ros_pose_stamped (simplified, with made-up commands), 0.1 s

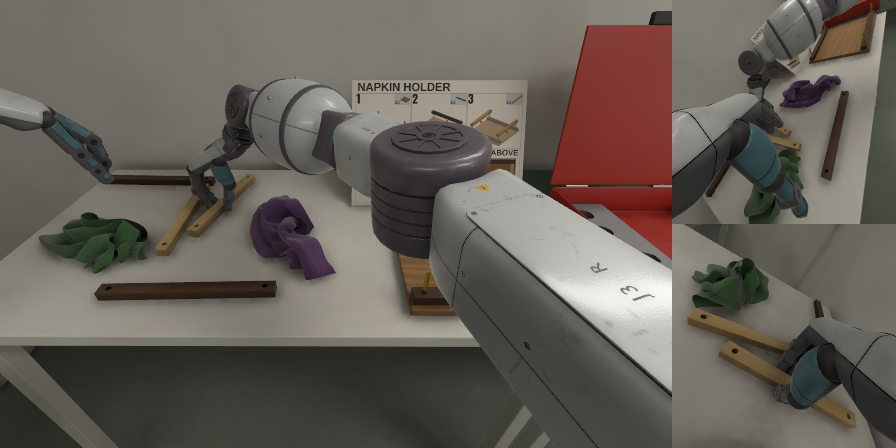R 933 284 22, 0 0 -100, 26 97 0, 22, tips 21 36 154, 30 78 155, 6 78 155. L 679 418 205, 0 -1 -100, -70 71 0, 119, tips 22 14 152, 30 -130 154, 6 -130 154. Base. Head 0 35. Camera 269 0 432, 81 0 -58, 0 -100 0
right_pose: {position: {x: 0.9334, y: 0.2838, z: 0.0223}, orientation: {x: 0.130, y: 0.992, z: -0.001, w: 0.000}}
right_gripper: {position: 0.0216}
right_thumb: {thumb_x: 0.0212, thumb_y: 0.0361, thumb_z: 0.1539}
right_index: {index_x: 0.0297, index_y: 0.0781, index_z: 0.1552}
right_middle: {middle_x: 0.0061, middle_y: 0.0782, middle_z: 0.1552}
left_pose: {position: {x: 0.6787, y: 0.4179, z: 0.2046}, orientation: {x: 0.381, y: -0.924, z: 0.002, w: 0.003}}
left_gripper: {position: 0.1190}
left_thumb: {thumb_x: 0.0215, thumb_y: 0.0136, thumb_z: 0.1519}
left_index: {index_x: 0.0299, index_y: -0.1296, index_z: 0.1536}
left_middle: {middle_x: 0.0058, middle_y: -0.1301, middle_z: 0.1545}
base: {forward: 0.0000, left: 0.0000, turn_left: 0.000}
head: {pan: -0.001, tilt: 0.619}

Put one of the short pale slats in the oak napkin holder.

right_pose: {position: {x: 0.9324, y: 0.2838, z: 0.0233}, orientation: {x: 0.130, y: 0.991, z: -0.001, w: 0.000}}
right_gripper: {position: 0.0039}
right_thumb: {thumb_x: 0.0242, thumb_y: 0.0611, thumb_z: 0.1449}
right_index: {index_x: 0.0298, index_y: 0.0621, index_z: 0.1492}
right_middle: {middle_x: 0.0061, middle_y: 0.0702, middle_z: 0.1512}
left_pose: {position: {x: 0.6788, y: 0.4177, z: 0.2048}, orientation: {x: 0.381, y: -0.924, z: 0.002, w: 0.003}}
head: {pan: 0.001, tilt: 0.619}
